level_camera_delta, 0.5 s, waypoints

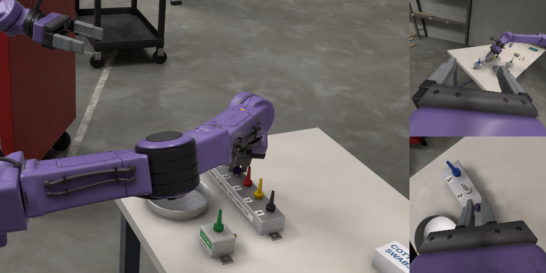R 135 757 1312, -1 85 52, 100 0 3, 19. L -229 577 1537, 95 10 -29, -29 0 -96, 94. Camera 819, 4 47 88, 100 -8 0

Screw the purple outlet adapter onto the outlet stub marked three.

R502500499500595500481 L501501501
